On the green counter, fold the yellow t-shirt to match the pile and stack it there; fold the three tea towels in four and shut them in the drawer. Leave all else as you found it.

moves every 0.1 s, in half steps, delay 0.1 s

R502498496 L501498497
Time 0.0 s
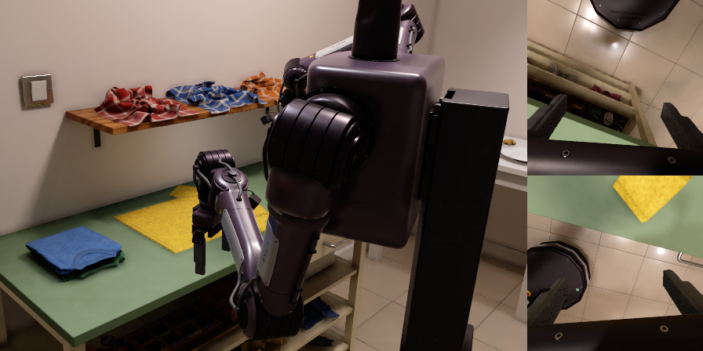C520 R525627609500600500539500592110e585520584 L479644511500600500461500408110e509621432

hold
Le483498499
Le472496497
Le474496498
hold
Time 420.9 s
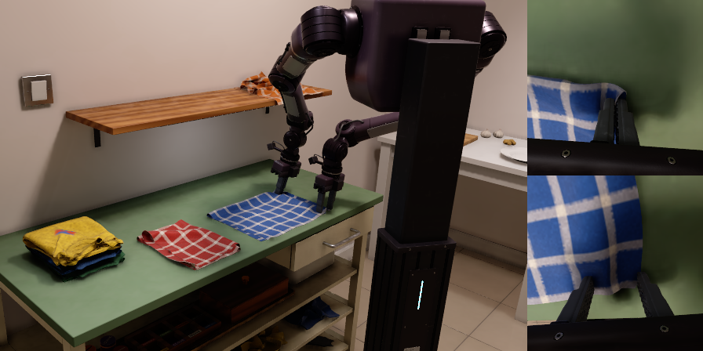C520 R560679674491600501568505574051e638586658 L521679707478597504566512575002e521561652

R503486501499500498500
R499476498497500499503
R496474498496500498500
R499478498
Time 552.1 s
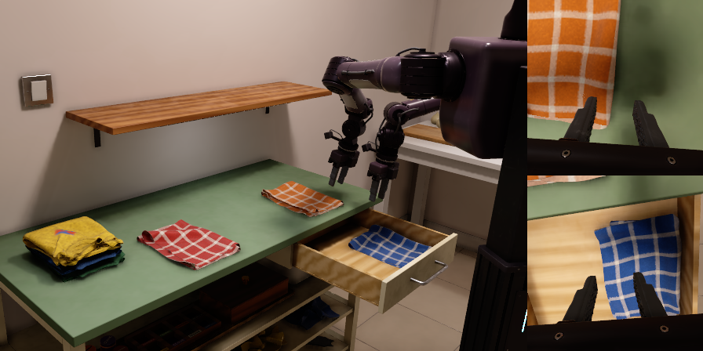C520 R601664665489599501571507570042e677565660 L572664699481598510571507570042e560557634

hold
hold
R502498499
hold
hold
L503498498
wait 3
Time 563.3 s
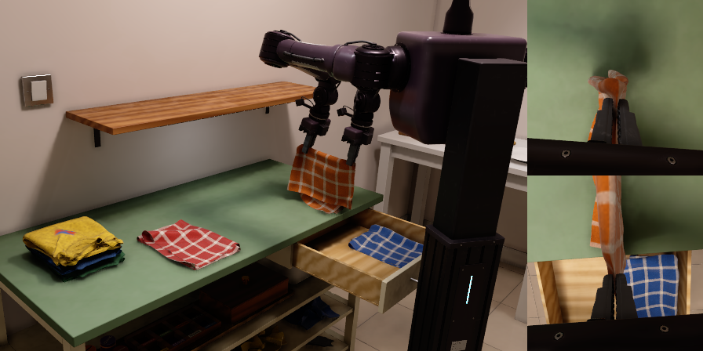C520 R578637672486599508568504574003e652550694 L543637703478596516568503574006e513542642

hold
R502504499503500501500
R502510499504500502500
R500516500503500505500
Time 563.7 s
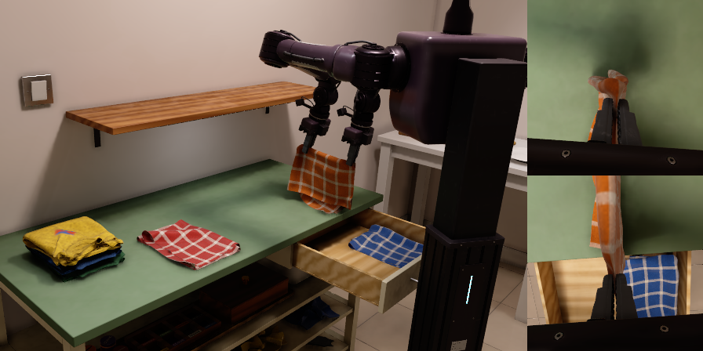C520 R578637672486599509568503574003e652550694 L543637703478596516568503574006e513542642

R499520503503500505500
R501526502505500504500
R501528502505500504500
R499526503503500505500
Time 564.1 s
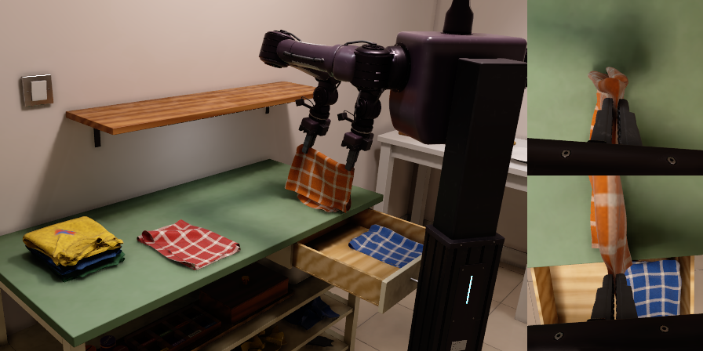C520 R577642672483598511568503574003e653553694 L543637703478596516568503574006e513542642

R499522503503500505500
R503518501505500504500
R502512499503500505500
hold
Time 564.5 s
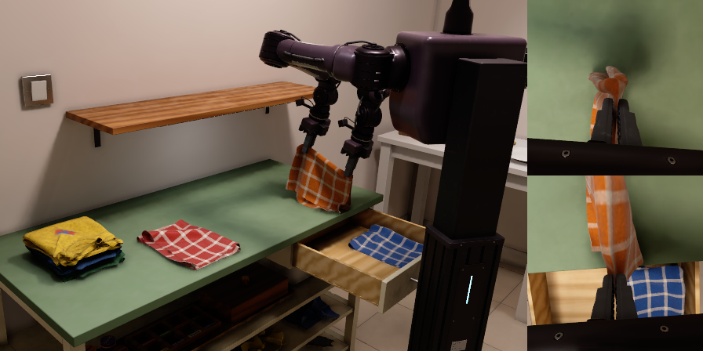C520 R577647673480597514568503574003e653556694 L543637703478596516568503574006e513542642

R502500499
hold
hold
hold
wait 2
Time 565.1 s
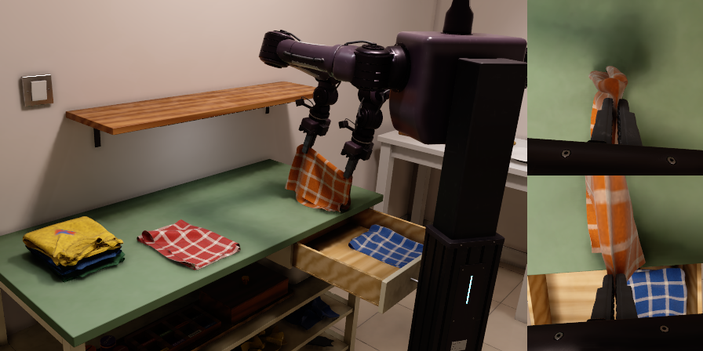C520 R576648673478597515568504574003e654557694 L543637703478596516568503574006e513542642

R498498501506500506500 L501490502504500507500e507488507
R494496506512500511500 L498482504509500511500e507480507
R490494514514502515500 L496472508510500512500e510472508
R484492515513502516500 L491466508510500512500e508474504
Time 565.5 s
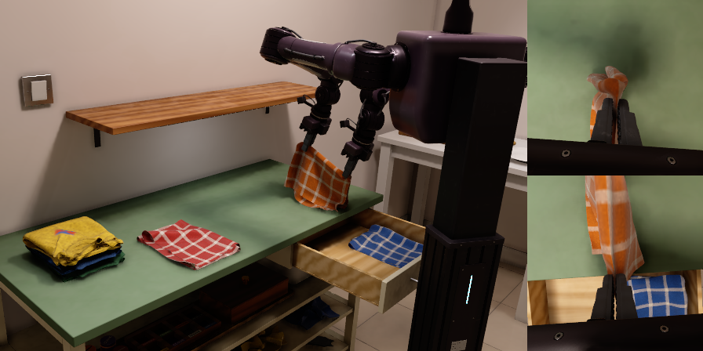C520 R575647674473594520567503574003e654556694 L543634704473594521568503574006e514540643

R482492519513500516500 L491460511510500512500e506476501
R478492524514500515500 L489454512510500512500e509468503
R477492523513500513500 L489454509512500514500e511462502
R477492523513500513500 L491452508512500514500e510464501
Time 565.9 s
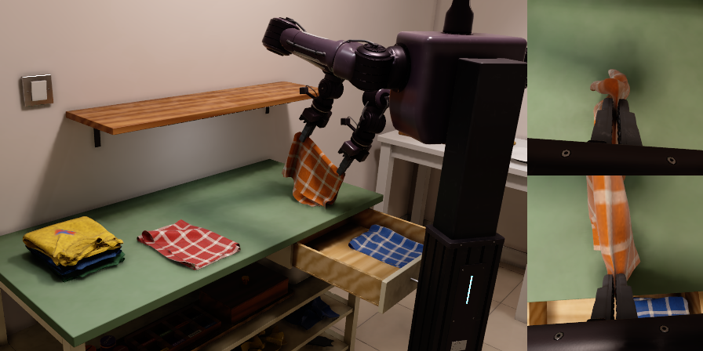C520 R570646679463588529567503574003e655556695 L540625707464589528567504574006e515533643

R478492522514500515500 L494456506510500512500e514464503
R480492520513500516500 L497460507510500512500e518462505
R482496519512500514500 L499464503509500511500e514470503
R482496519510500512500 L500468500508500509500e511480502
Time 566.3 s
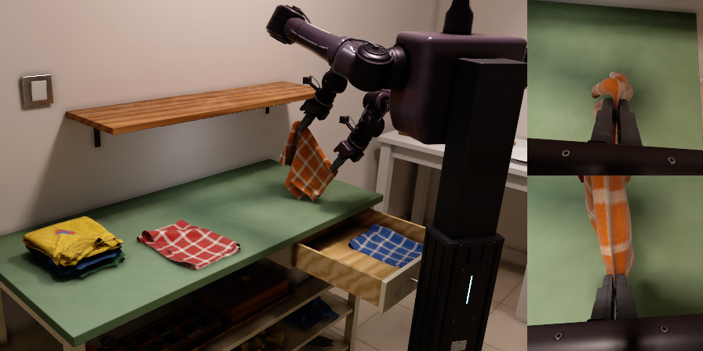C520 R565645684455581538567503574003e655556695 L538617709457583536567503574006e518525643

R480496518510500512500 L502468499508500509500e511480502
R479494519510500512500 L503468498508500509500e514478503
R479494519510500512500 L505468497505500508500e517474503
R479496519510500512500 L505468497505500508500e519474504
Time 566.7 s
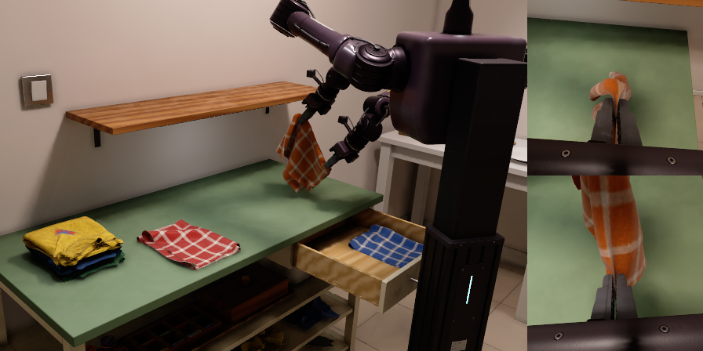C520 R560644689448573544567503574003e655555695 L538610709452578541567503574006e521520643

R480496520510500512500 L505470497507500507500e518474502
R482496519510500512500 L505472497507500507500e519476504
R482494517512500511500 L505474497507500507500e522476505
R483496514511500509500 L505476497508500509500e523478506
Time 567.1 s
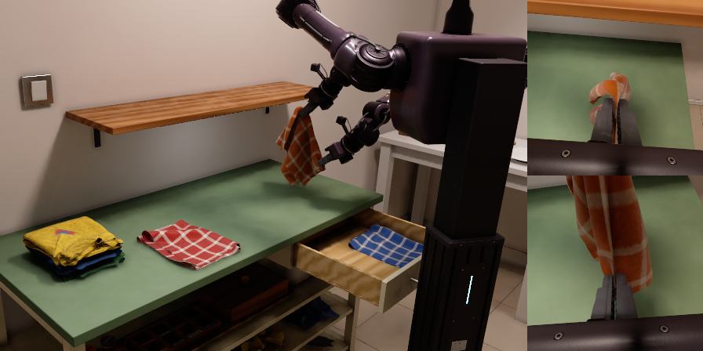C520 R555644694442564550567503574003e652554694 L539604708448573544567503574006e525513644

R485496514509500511500 L505478497508500509500e523480506
R491496511510500512500e491500497 L505480497505500508500e523480506
R493496507510500512500e493506497 L503486498505500508500e524482508
R496496505509500511500e495506496 L503488498507500507500e523486509
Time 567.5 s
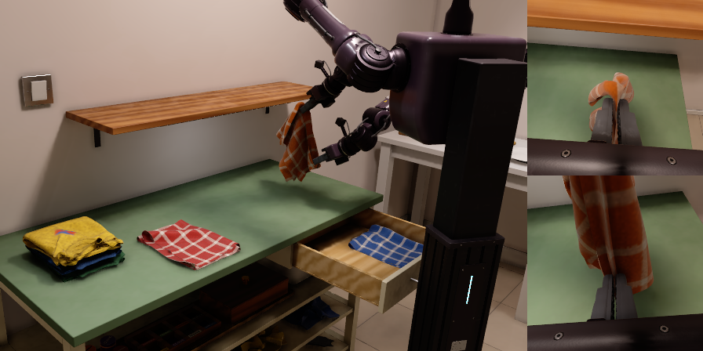C520 R551643697437554555567503574003e649554693 L539600708444567548567503574006e530508645

Le514494507
R502500496501500502500 L502496499501500502500
R502500496
hold
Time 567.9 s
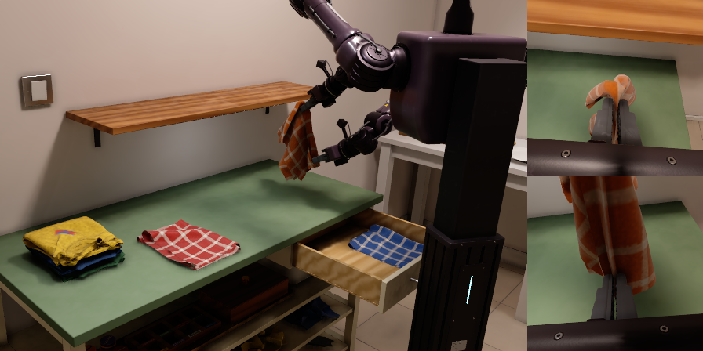C520 R551642697435550557567503574003e648554692 L539600708442564550567503574006e533506646

hold
hold
hold
hold
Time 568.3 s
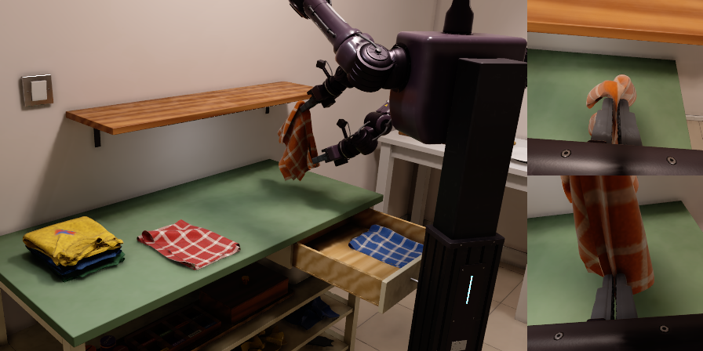C520 R551642697435550557567503574003e648554692 L539600708442564550567503574006e533506646

hold
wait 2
R499500503501500502500
R497500507504500502500
R492502510
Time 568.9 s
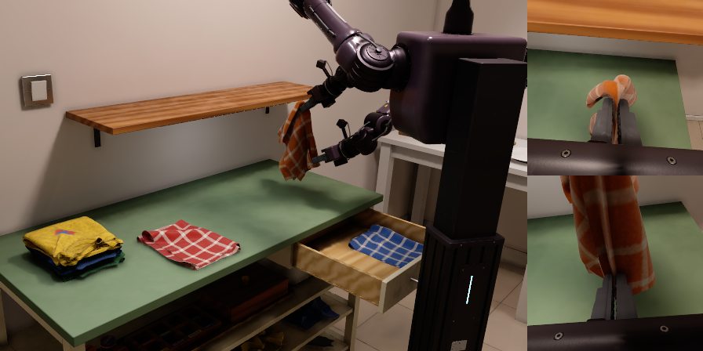C520 R550643698434549557567503574003e648554692 L539600708442564550567503574006e533506646

R489504517503502501500e498516497
R487506520504502502500e503526498
R485504522504500502500e506528498
R485504522504500502500e499524496
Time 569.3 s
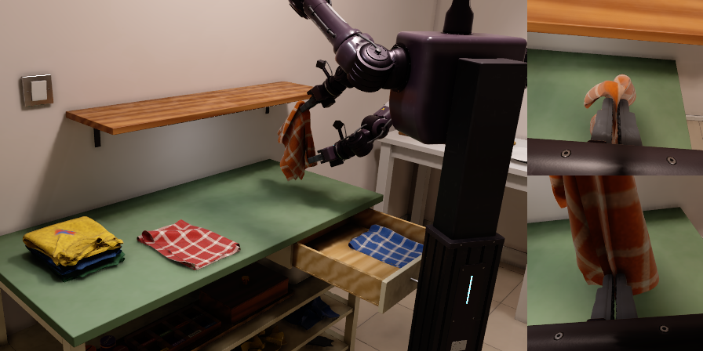C520 R547644702434547559567502574003e647557691 L539600708442564550567503574006e533506646

R488504518504502502500e496522493
R492504513e499518496
R496502508503500501500e501516497
R499500506
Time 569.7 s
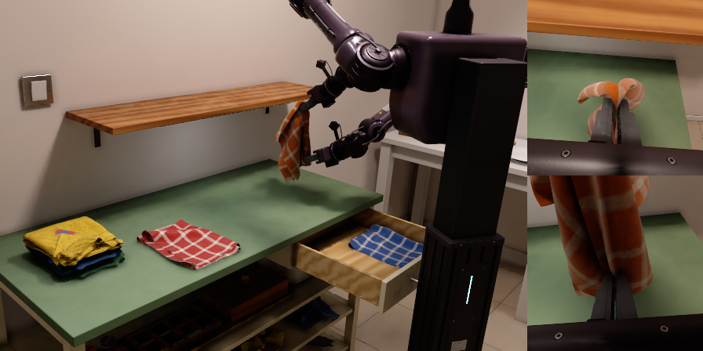C520 R544645706434544561568501573003e647562691 L539600708442564550567503574006e533506646

hold
hold
hold
hold
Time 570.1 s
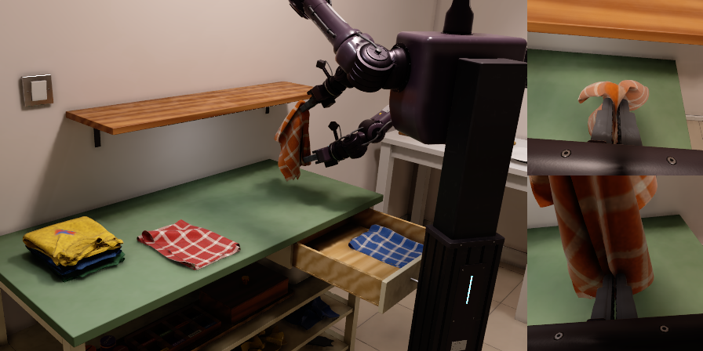C520 R544645706434544561568500573003e647562690 L539600708442564550567503574006e533506646

hold
hold
hold
hold
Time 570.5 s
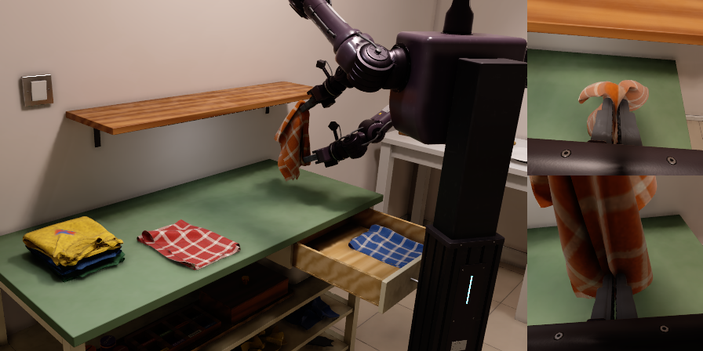C520 R544645706434544561568500573003e647562690 L539600708442564550567503574006e533506646

hold
hold
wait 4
R507500500
R509500503
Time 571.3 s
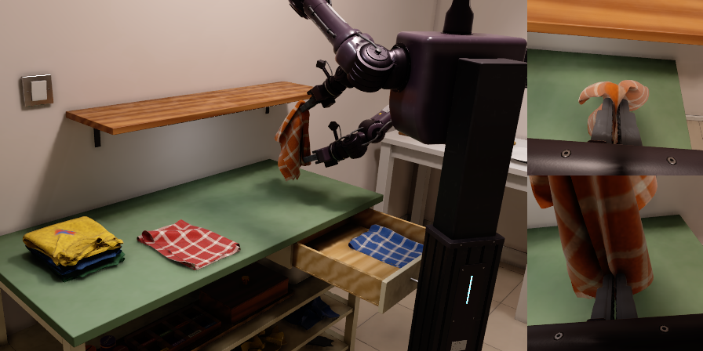C520 R544645706434544561568500573003e647562690 L539600708442564550567503574006e533506646

R515498509
R519498511
R522498515
R522498515
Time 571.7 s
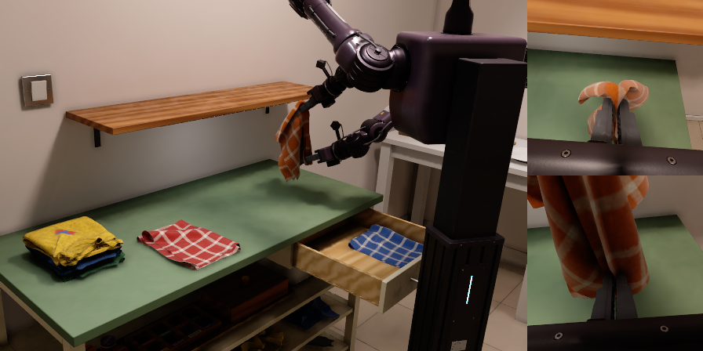C520 R546644708434544561568500573003e649561692 L539600708442564550567503574006e533506646

R523500513
R522500512
R517500511
R512500507
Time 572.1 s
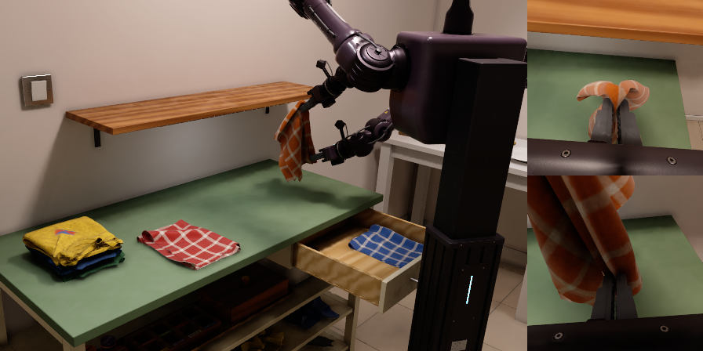C520 R550644711434544561568500574003e652560693 L539600708442564550567503574006e533506646

R508502502
hold
hold
hold
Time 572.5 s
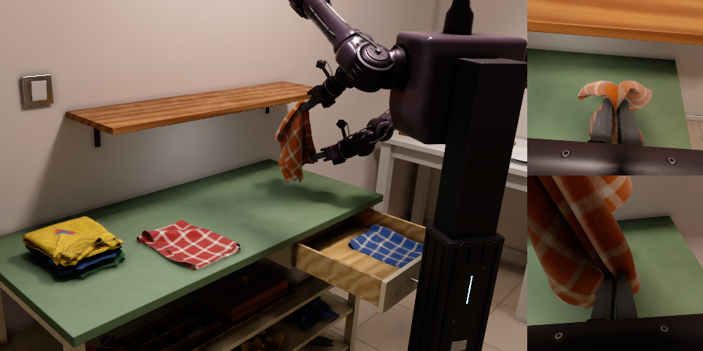C520 R551644712434543561568500574003e653559694 L539600708442564550567503574006e533506646

hold
hold
hold
hold
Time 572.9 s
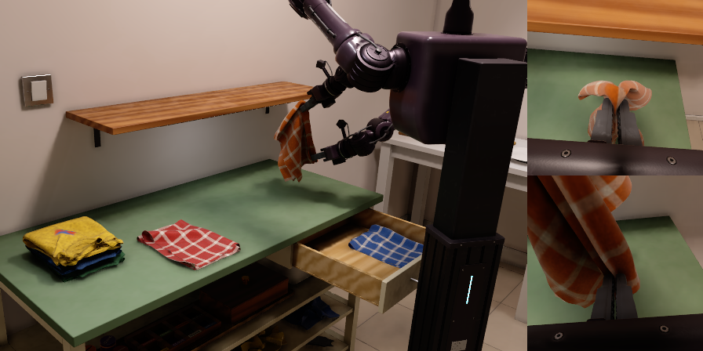C520 R551644712434543561568500574003e653559694 L539600708442564550567503574006e533506646

hold
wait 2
R504502499499500498511
hold
hold
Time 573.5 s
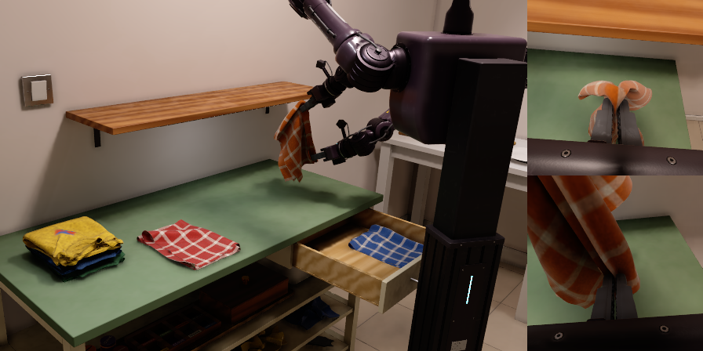C520 R551644712434544561568500574003e653559694 L539600708442564550567503574006e533506646

hold
hold
hold
hold
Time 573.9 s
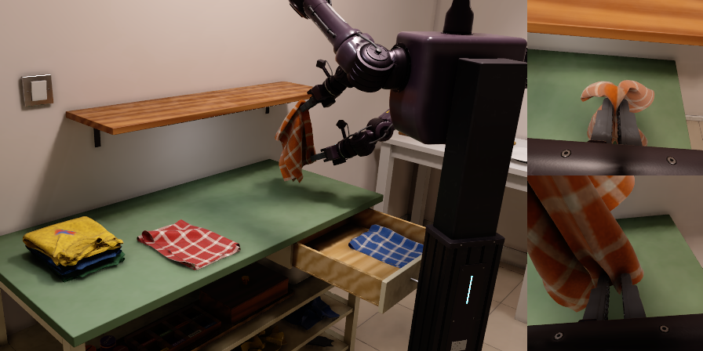C520 R551644712434544561568500574014e653559694 L539599708442564550567503574006e533506645

hold
hold
hold
hold
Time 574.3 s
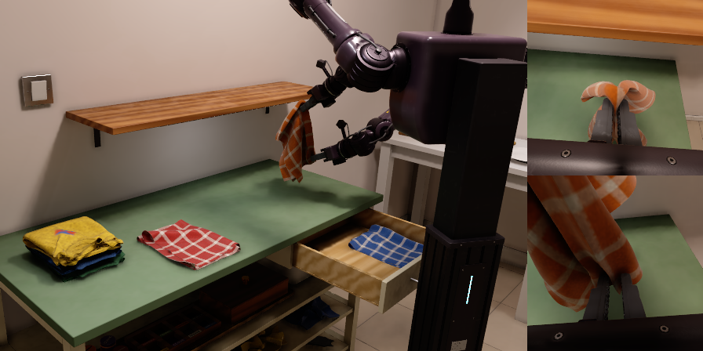C520 R551644712434544561568500574014e653559694 L539599708442564550567503574006e533506645

hold
hold
hold
hold
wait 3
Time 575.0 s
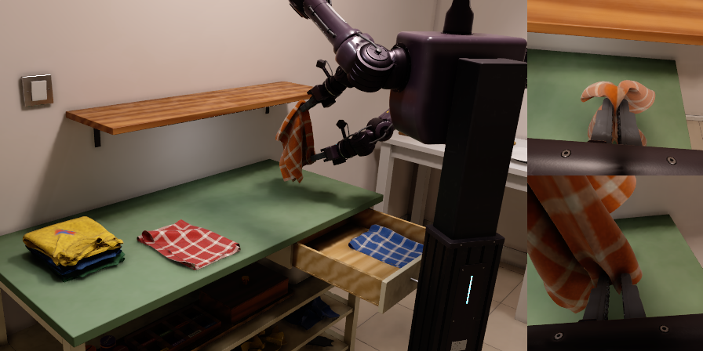C520 R551644712434544561568500574014e653559694 L539599708442564550567503574006e533506645

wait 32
R502498499501500502513
R500498500
R500498500500500500526
R499498498
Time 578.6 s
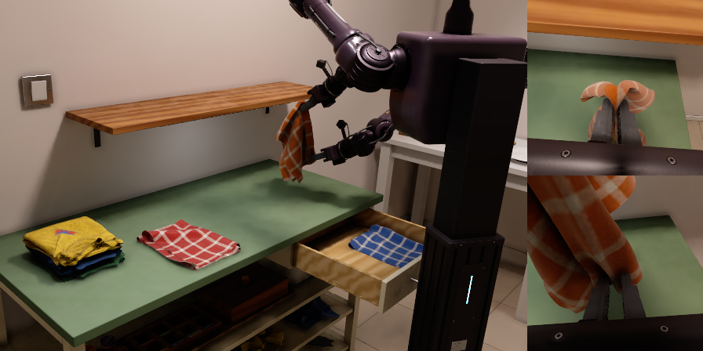C520 R551644712434544561568500574014e653559694 L539599708442564550567503574006e533506645

R500498500500500500533
R499498498
R497498499500500500516e493498497
hold
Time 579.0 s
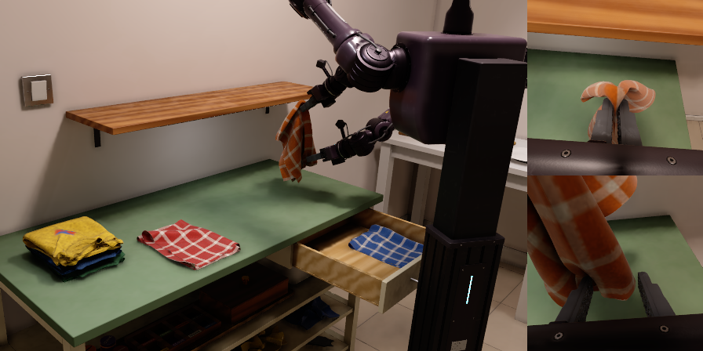C520 R551644712434544561568500574052e653560693 L539599708442564550567503574006e533506645

R500496500
R502498499
hold
hold
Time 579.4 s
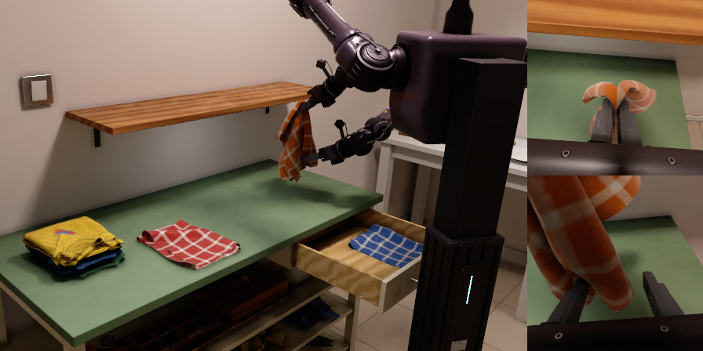C520 R550644713434544561568500574064e652559693 L539599708442564550567503574006e533506646

hold
hold
hold
hold
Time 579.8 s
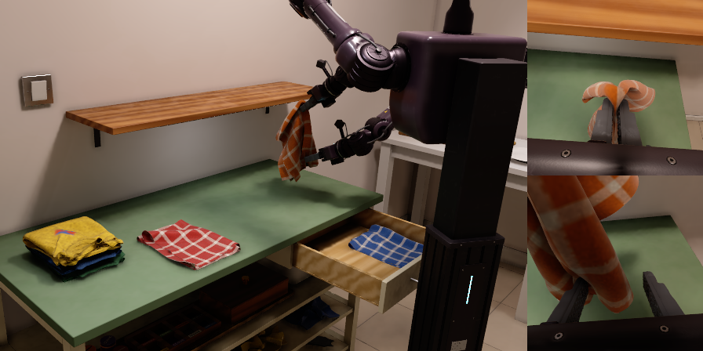C520 R550644713434544561568500574064e652559693 L539599708442564550567503574006e533506646

hold
hold
hold
hold
hold
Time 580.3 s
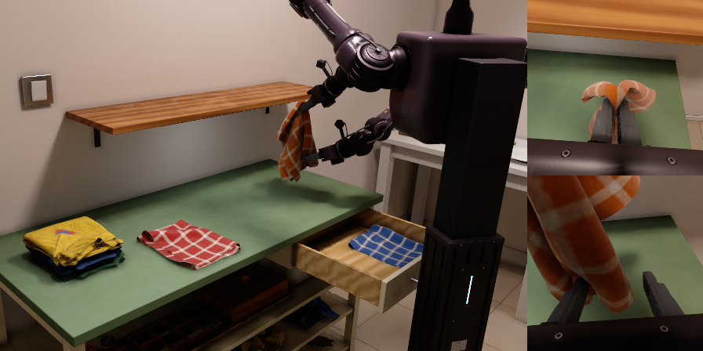C520 R550644713434544561568500574064e652559693 L539599708442564550567503574006e533506646

hold
hold
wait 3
R504492495502500503500
R505484489506500506500e503502501
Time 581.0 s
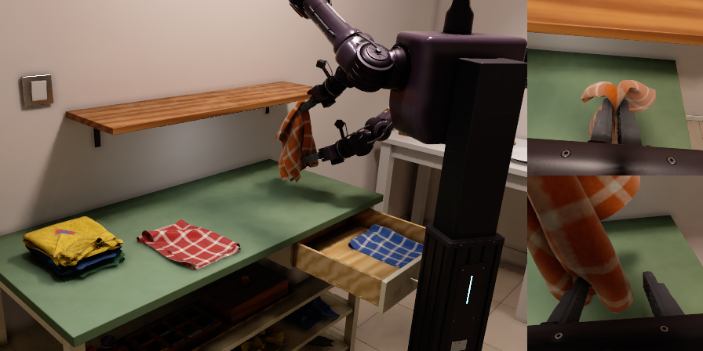C520 R550644712434544561568500574064e652559693 L539599708442564550567503574006e533506646

R506478487507500507500e511506502
R505474485507500507500e501500502
R502466484507500507500
R496458483508500509500
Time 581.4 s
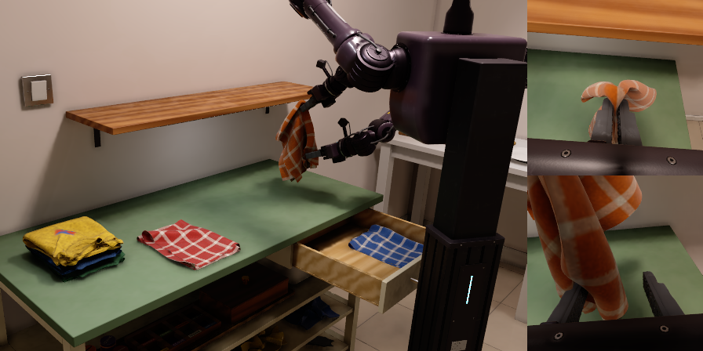C520 R551639710432537563568500574064e653559694 L539600708442564550567503574006e533506645

R492456484508502509500
R491458482508500509495
R490460488507500507500 L503498498
R486466490504500507492
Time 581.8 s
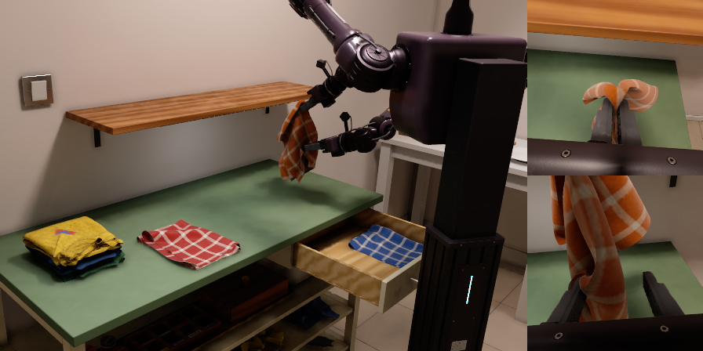C520 R548630707430529565568500573064e651555693 L539599708442564550567503574006e533506645

R487474492504500507500e487492494
R491478497506500506500e486488493
R496486498
hold
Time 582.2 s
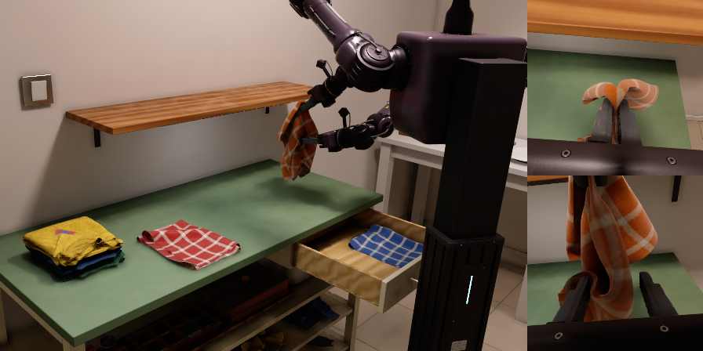C520 R545625706429524566568500573056e648552692 L539599708442564550567503574006e533506646

hold
hold
hold
hold
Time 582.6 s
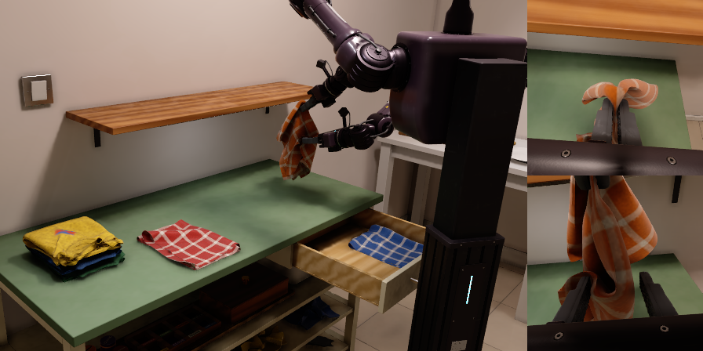C520 R545625705429524566568500573056e648552692 L539599708442564550567503574006e533506646

hold
hold
hold
hold
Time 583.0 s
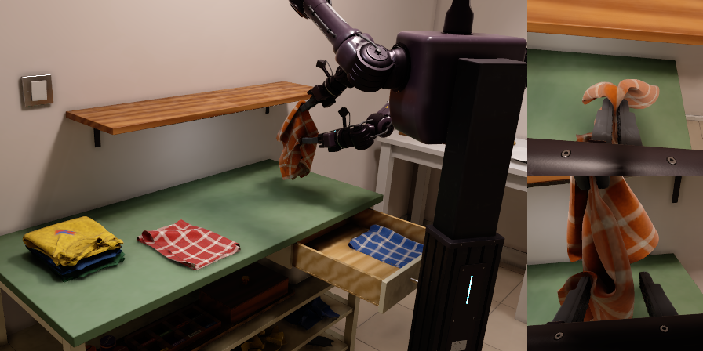C520 R545625705429524566568500573056e648552692 L539599708442564550567503574006e533506646

hold
hold
R503500498500500500503
R504508495
R505516489500500500504
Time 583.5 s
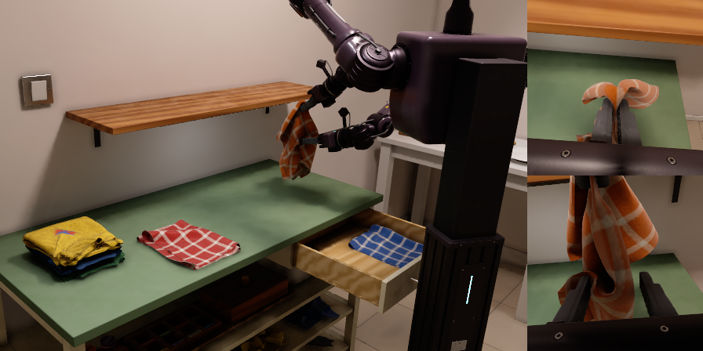C520 R546625705429524566568500573056e648552692 L539599708442564550567503574006e533506646

R508520483
R512522478
R517522475
R520518475
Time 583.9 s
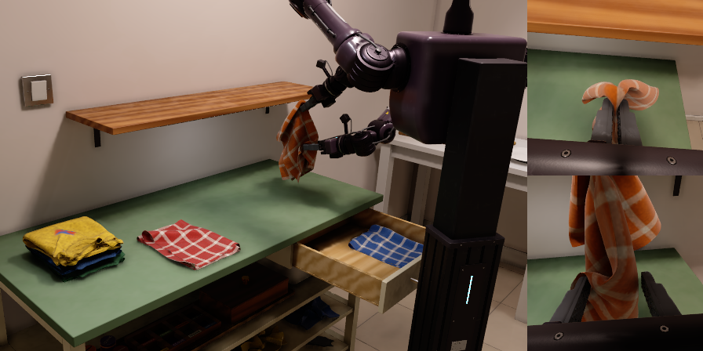C520 R547631702429524566568500573060e645554691 L539599708442564550567503574006e533506646

R521514474
R524508475
R527498475
R528492477
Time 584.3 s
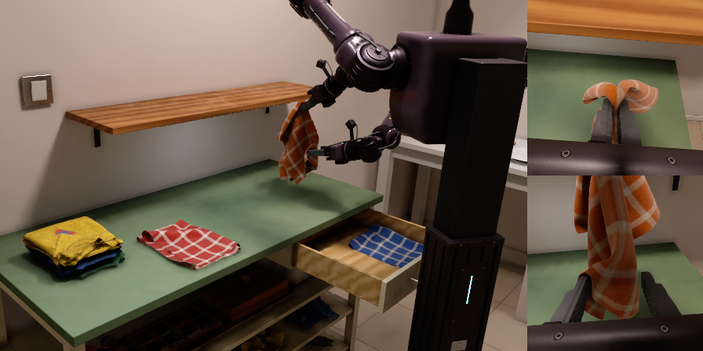C520 R552633696429524566568500573060e643554690 L539599708442564550567503574006e533506646

R524488482
R520490487
R512494492
hold
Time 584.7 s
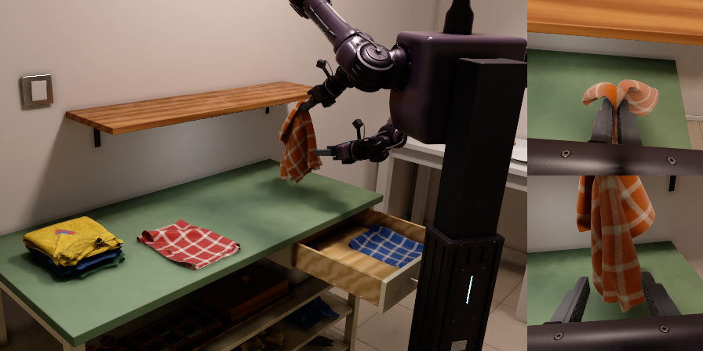C520 R556632693429524566568500573060e643551690 L539599708442564550567503574006e533506646

hold
hold
hold
hold
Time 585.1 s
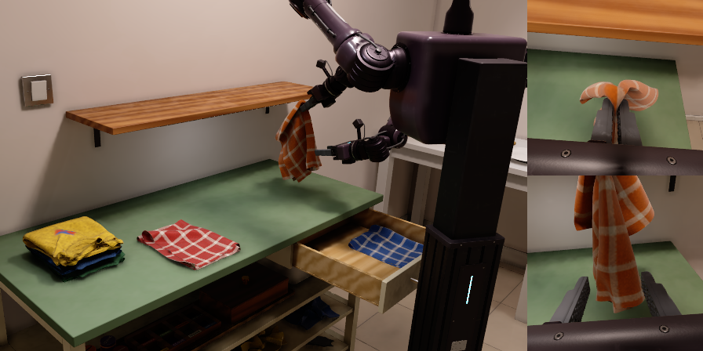C520 R556632693429524566568500573060e643551690 L539599708442564550567503574006e533506646

hold
hold
hold
R503498498
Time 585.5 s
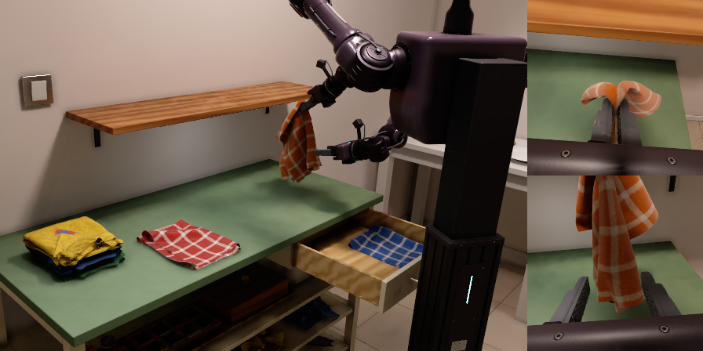C520 R556631693429524566568500573060e643551690 L539599708442564550567503574006e533506646

hold
hold
hold
hold
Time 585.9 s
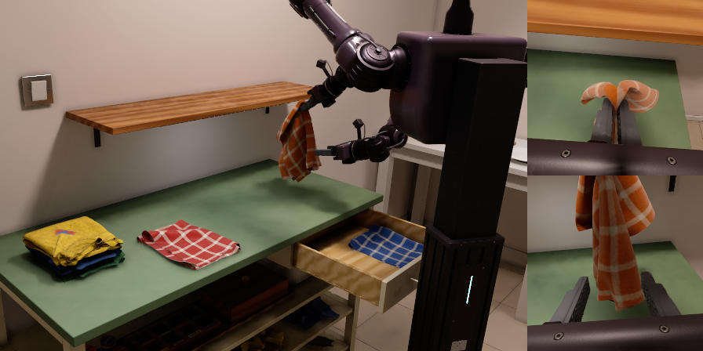C520 R556631693429524566568500573060e643551690 L539599708442564550567503574006e533506646

hold
hold
hold
hold
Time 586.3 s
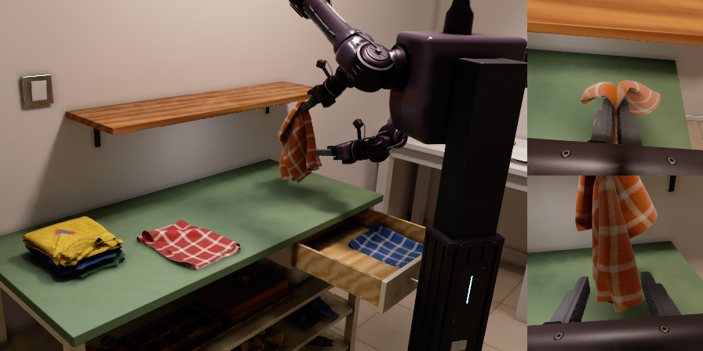C520 R556631693429524566568500573060e643551690 L539599708442564550567503574006e533506646

hold
hold
hold
hold
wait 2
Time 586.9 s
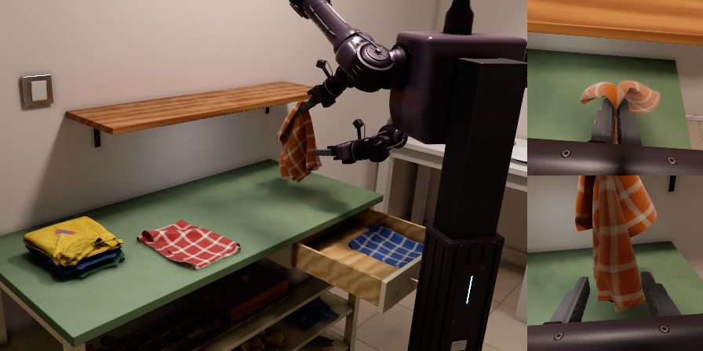C520 R556631693429524566568500573060e643551690 L539599708442564550567503574006e533506646

hold
hold
R503506498500500500515
R505516497500500500530e502522499
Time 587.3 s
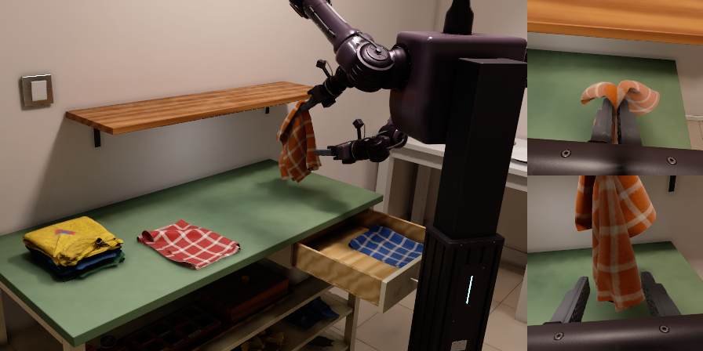C520 R556632693429524566568500573060e643551690 L539599708442564550567503574006e533506646

R508526497e522566505
R510530501500500500538e538590506
R509528506501500502500e533578500
R503524508e524554496
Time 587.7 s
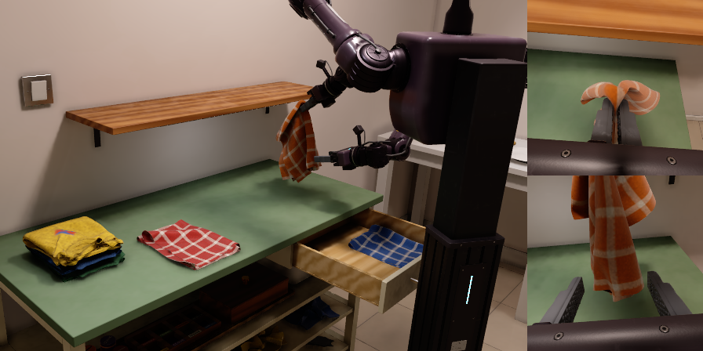C520 R557638693429525566568500573081e647562690 L539599708442564550567503574006e533506645

R494520509e518540495
R487514513e517532496
R480510518e521532496
R478508522e523536495
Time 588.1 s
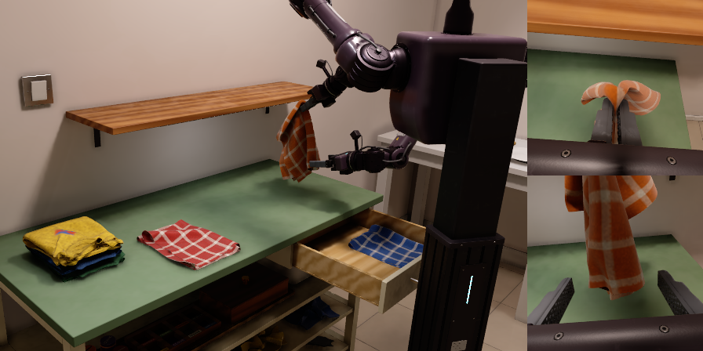C520 R555642696429524566568500573098e650572689 L539599708442564550567503574006e533506645

R481506522e518530495
R484504515e513522494
R491500508e508514497
hold
